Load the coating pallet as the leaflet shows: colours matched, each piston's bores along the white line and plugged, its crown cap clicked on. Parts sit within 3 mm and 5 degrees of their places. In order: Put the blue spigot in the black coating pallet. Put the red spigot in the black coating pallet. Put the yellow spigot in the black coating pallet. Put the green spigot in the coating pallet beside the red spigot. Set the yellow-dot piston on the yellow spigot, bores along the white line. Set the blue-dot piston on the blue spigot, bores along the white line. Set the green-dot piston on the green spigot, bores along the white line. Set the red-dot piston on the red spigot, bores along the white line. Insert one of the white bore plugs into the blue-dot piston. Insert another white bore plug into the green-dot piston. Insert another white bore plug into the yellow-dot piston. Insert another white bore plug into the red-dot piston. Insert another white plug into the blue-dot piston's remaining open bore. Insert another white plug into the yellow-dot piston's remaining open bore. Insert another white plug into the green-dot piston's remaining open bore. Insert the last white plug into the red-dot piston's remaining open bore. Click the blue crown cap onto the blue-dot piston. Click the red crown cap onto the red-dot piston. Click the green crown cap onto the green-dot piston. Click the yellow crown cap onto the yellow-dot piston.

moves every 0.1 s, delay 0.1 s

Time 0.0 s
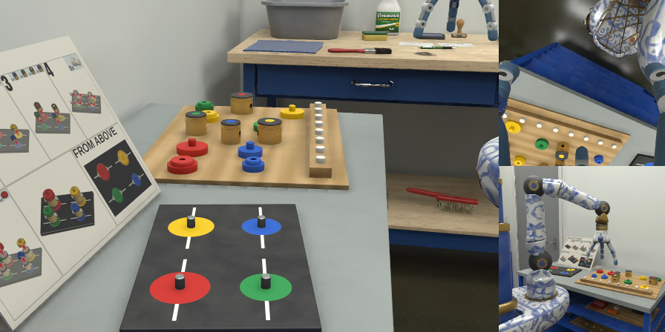C521 R603544562499600500476500403142t500418647i571541647m429541647e649459498

hold
R500497500
R500490500e500491500
R500482500e500482500
R500477500e500477500
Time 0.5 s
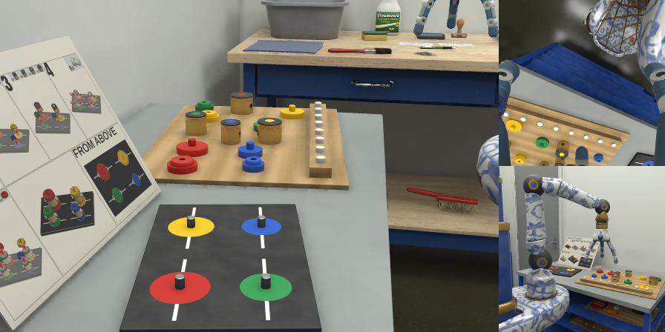C521 R603541562499600500476500403142t500418647i571541647m429541647e649458498

R500479500e500478500
R500483500e499480501
hold
R500498500
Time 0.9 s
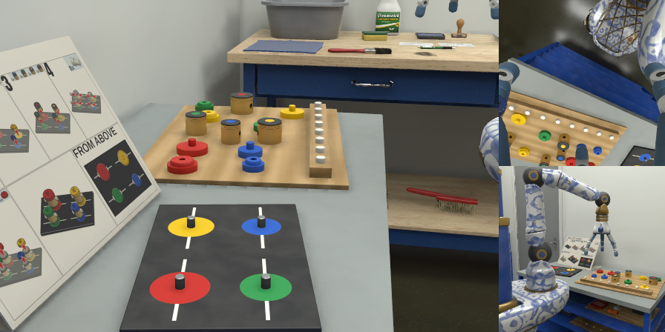C521 R603533562499600500476500403142t500418647i571541647m429541647e649449498

hold
hold
hold
hold
B505503501
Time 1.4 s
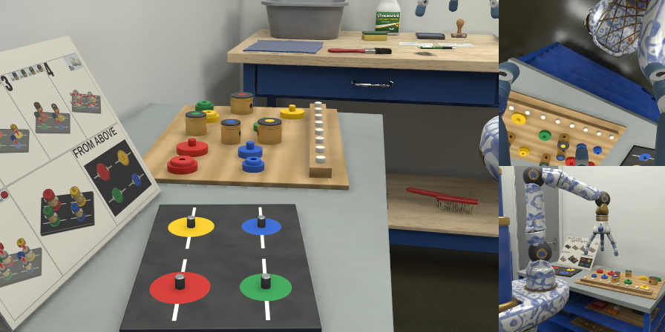C521 R603533562499600500476500403142t500418647i571541647m429541647e649448498

B514508503
B524514506
B532519508
B538523509
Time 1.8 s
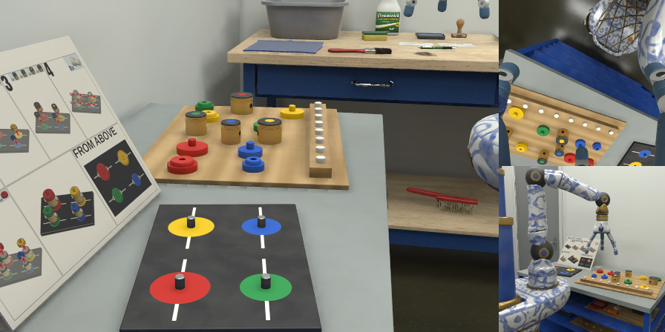C521 R595533559499600500477500403142t500418647i571541647m429541647e643448496

B541525510
B540524509
B537521508
B531518507
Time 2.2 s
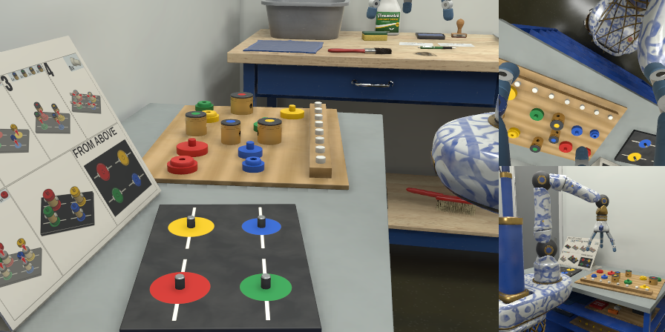C521 R574533551499600500480500402142t500418647i571541647m429541647e625448490

B521512505
hold
hold
hold
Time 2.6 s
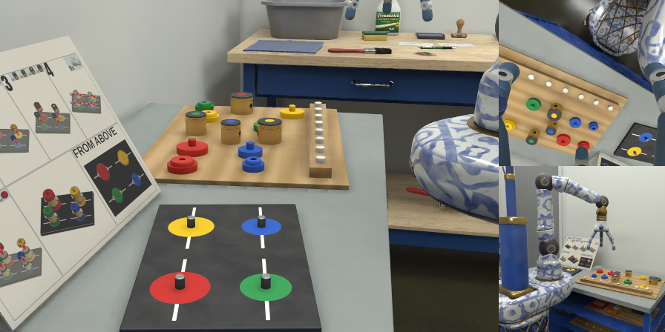C521 R566533548500600500481500402142t500418647i571541647m429541647e615448487

hold
hold
hold
R491500495t500502500i498499500m502499500
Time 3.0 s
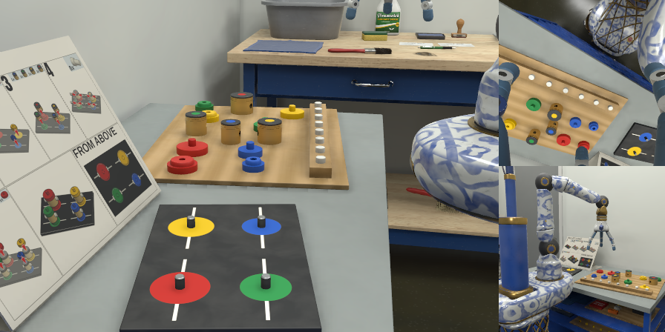C521 R566533548499600500481500402142t500418647i571541647m429541647e615448487

R479500489t500508500i493496500m507496500
R467503482t500512500i490494500m510494500
R458507477t500511500i491495500m509495500
R451512473t500508500i491495500m509495500
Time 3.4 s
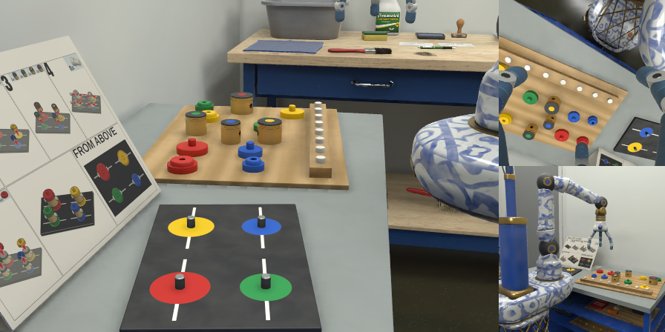C521 R556534543500600500481500402127t500428647i562536647m438536647e613448488

R447516472t500506500i491495500m509495500
R446521471t500505500i491495500m509495500
R447525471t500506500i491495500m509495500
R449529472t500507500i491495500m509495500
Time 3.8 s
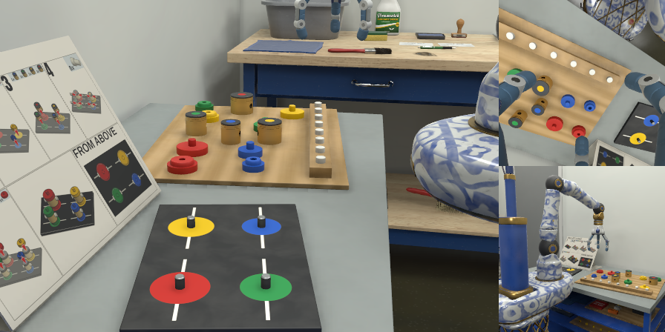C521 R534541531500600500481500402105t500437647i551530647m449530647e602449493

R451533473500500501500t500508500i491494500m509494500
R454538475t500508500i490494500m510494500
R456543476t500508500i490494500m510494500
R462548480t500508500i495497500m505497500
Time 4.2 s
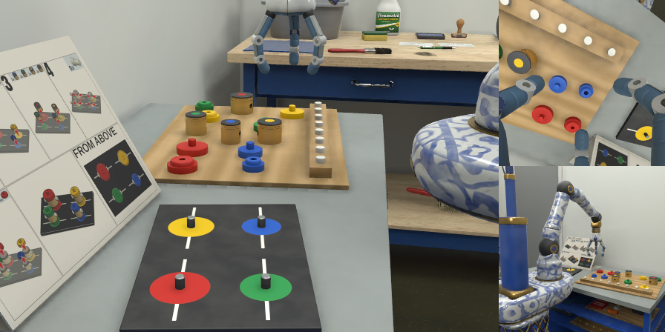C521 R514556520501600500481500402081t500447647i540523647m460523647e584453499

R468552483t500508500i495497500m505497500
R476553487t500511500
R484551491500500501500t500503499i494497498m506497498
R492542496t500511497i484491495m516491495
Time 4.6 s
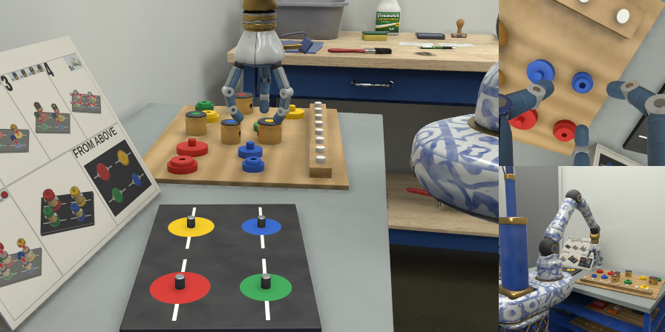C521 R502577513501600500481500402064t500458647i534519647m466519647e566463503

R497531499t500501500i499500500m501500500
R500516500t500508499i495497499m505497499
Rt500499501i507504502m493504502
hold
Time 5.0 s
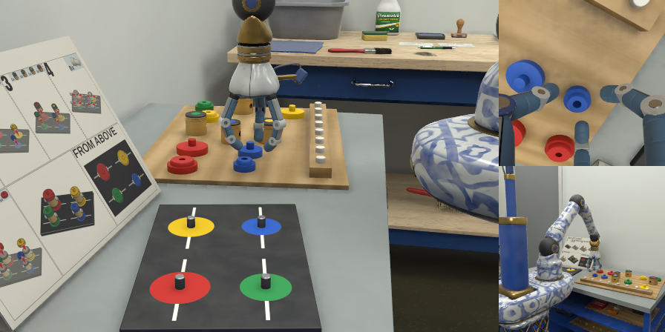C521 R500588512500600500481500402049t500465646i527516645m473516645e558469504

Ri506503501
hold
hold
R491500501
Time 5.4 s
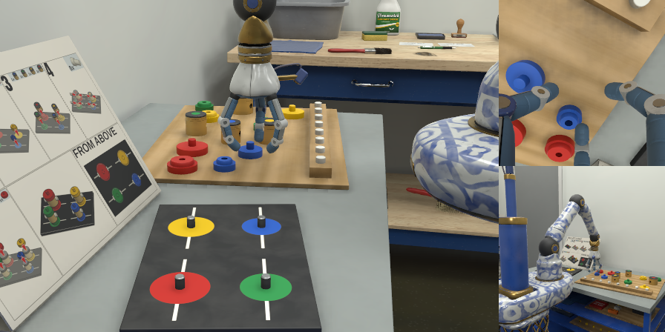C521 R500588512500600500480500402059t500462646i533519646m468519646e558469504

R482501502
R474503502
R471505502
R476509502
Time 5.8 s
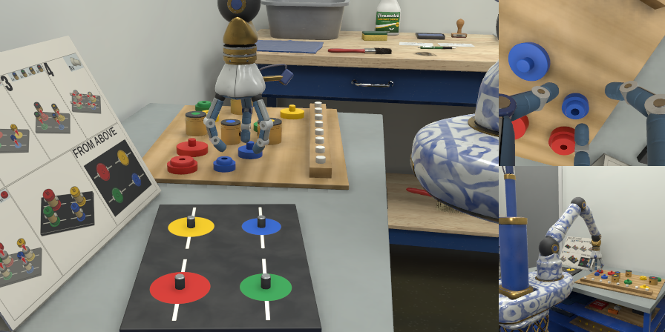C521 R492589513500600500480500402059t500462646i533519646m468519646e554472505

R483511501
R492507500
hold
R500500500
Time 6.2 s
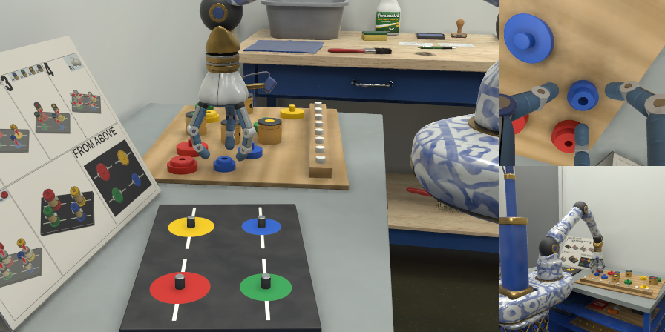C521 R486593513501600500480500402059t500462646i533519646m468519646e548478506

hold
hold
R500502500
R500504500
R500505500500500501500
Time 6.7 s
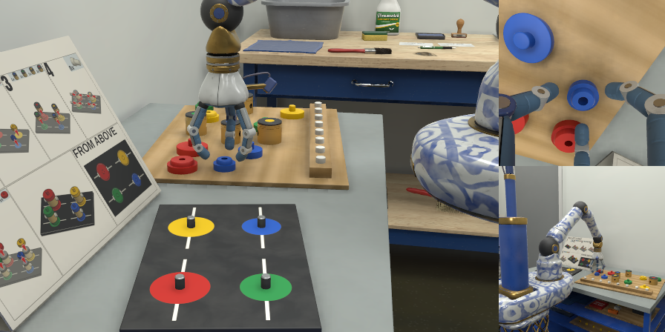C521 R486593513500600500480500402059t500462646i533519646m468519646e548478506

R500505500
R501505500
R501506500
R500506500
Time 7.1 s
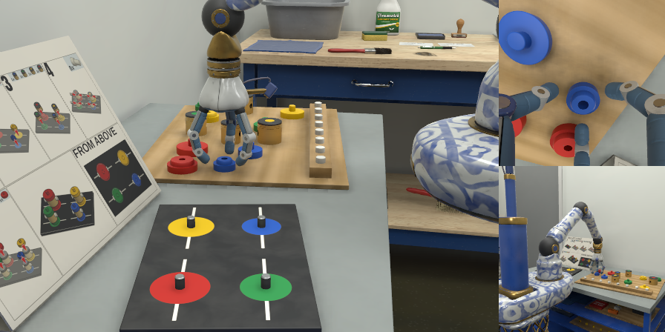C521 R486595513499600500480500402059t500462646i533519646m468519646e548479506

R500505500
R500505500
R500505500
R500505500
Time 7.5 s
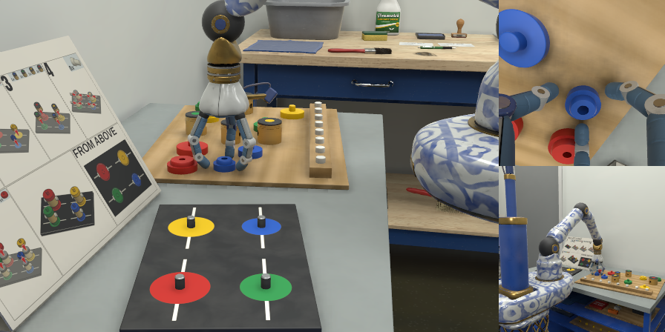C521 R486598513499600500480500402059t500462646i533519646m468519646e547480506

R500505500
R500500500
Rm499501501
hold
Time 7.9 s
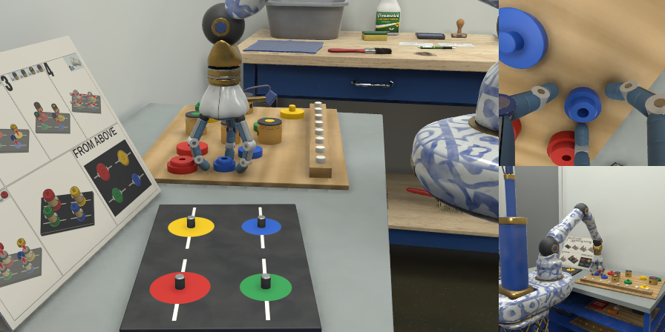C521 R486598513499600500480500402059t500462646i533519646m468518646e546481506

hold
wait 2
Rt500502500i498499500m502499500
Rt500505500i496498500m504498500
Rm505497500
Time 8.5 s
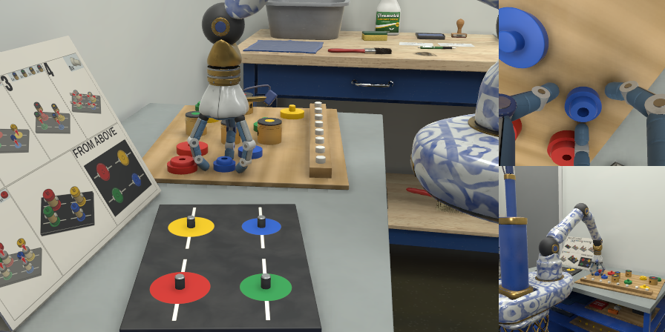C521 R486598513499600500480500402058t500463646i532518646m468518647e546481506

Rt500505500i496498500
Rt500505500i496498500m505497500
Rt500504500m505498500
Rt500504500i496498500m505497500
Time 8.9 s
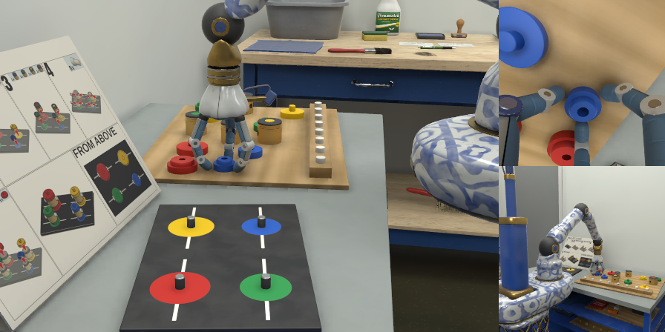C521 R486598513499600500480500402046t500470646i527516646m473516647e546481506

Rt500504500m505497500
Rt500504500i497498500m504497500
Rt500502500i496498500m502499500
Rt500502499i497498499m504497498
Rt500507497i491495496m511494495
Rt500512495i485491493m517490492
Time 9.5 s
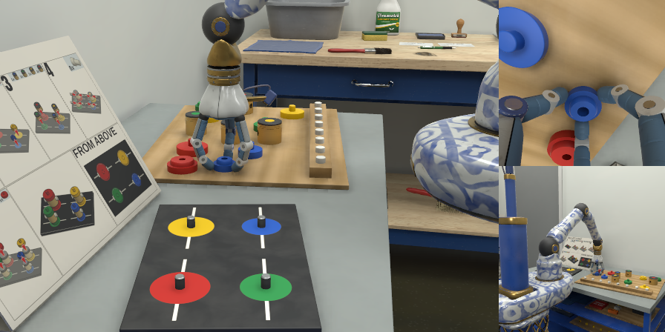C521 R486598513499600500480500402039t500474647i524514647m476514647e546481506

Rt500513495i485491493
hold
Ri485492494
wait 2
R500488500
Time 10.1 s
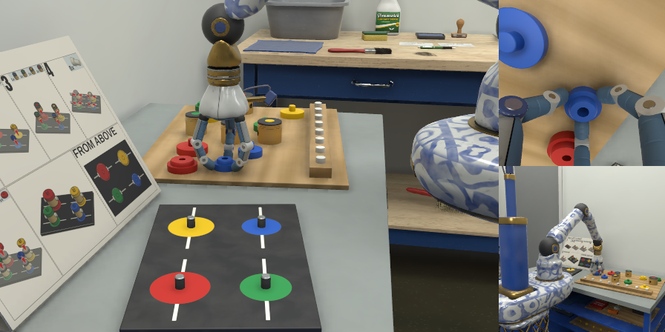C521 R486599513499600500480500402036t500475646i524513646m478513646e546481506

R501477497
R505470483
R509470466
R512477451
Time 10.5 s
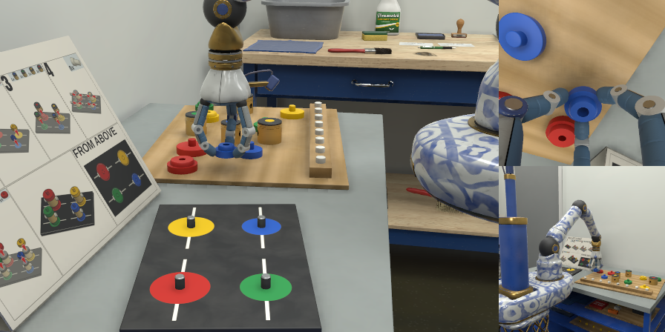C521 R487589508499600500480500402036t500475646i524513646m478513646e550476504

R514487441
R515495436
R516498436
R517501437
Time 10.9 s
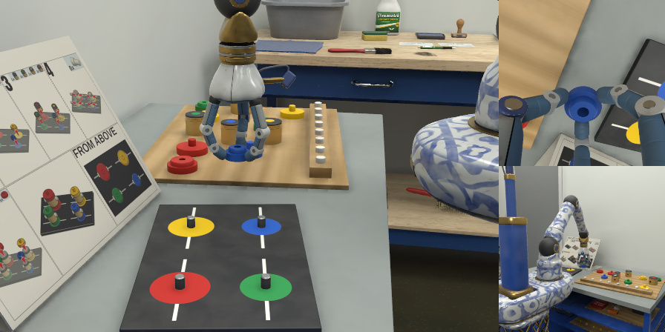C521 R493584484499600500480500402036t500475646i524513646m478513646e555469493

R516503436
R515506440
R514509446
R510513460
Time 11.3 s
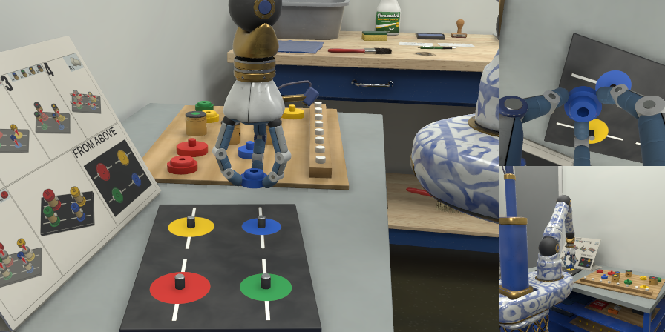C521 R500586458499600500480500402036t500475646i524513646m478513646e557468481

R506514475
R503509489
hold
R500500500500500500500
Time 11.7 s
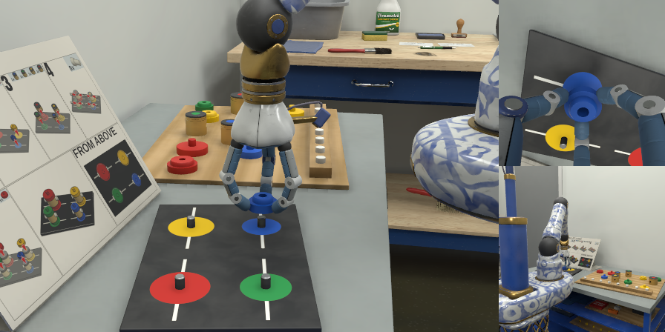C521 R502591448499600500480500402036t500475646i524513646m478513646e555471474

hold
hold
R500502501
R499504500
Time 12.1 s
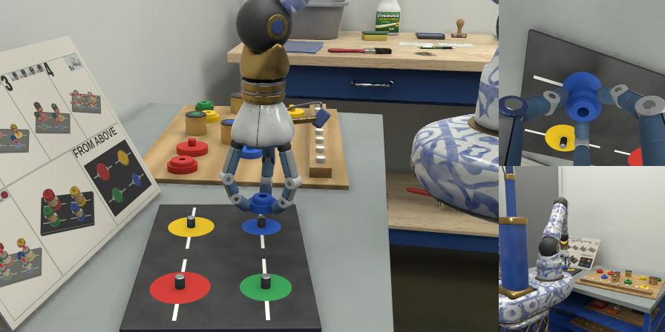C521 R502591448499600500480500402036t500475646i524513646m478513646e555471474

R498505500501500500500
R499504500
R500504500
R500505500
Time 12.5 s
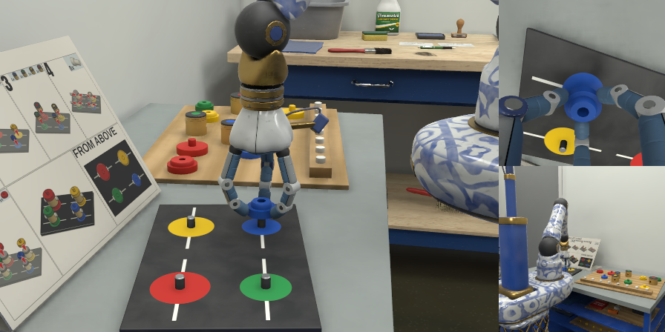C521 R502593448500600501480501402036t500475646i524513646m478513646e554472473

R499505500
R500505500
R500505501
R500506500
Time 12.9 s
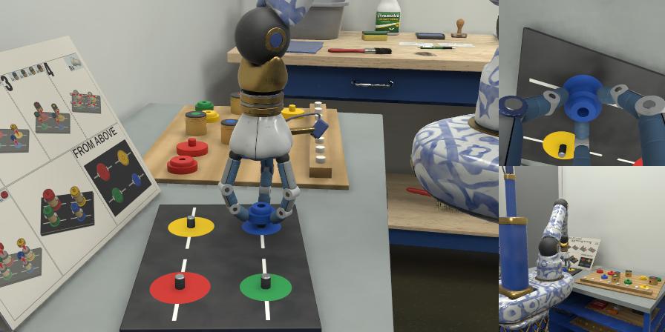C521 R502595448499600501480501402036t500475646i524513646m478513646e553473473

R500506500i484493493
R500505500
R500505500
R500505500
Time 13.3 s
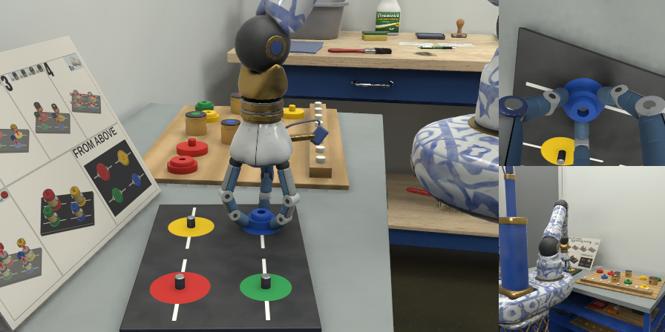C521 R502597449499600501480501402036t500475646i523514646m478513646e551475472

hold
R500500500
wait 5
R500499500t500510496i488493495m512493495
Rt500504499i495497499m505497499
R500498500t500499500i501500500m499500500
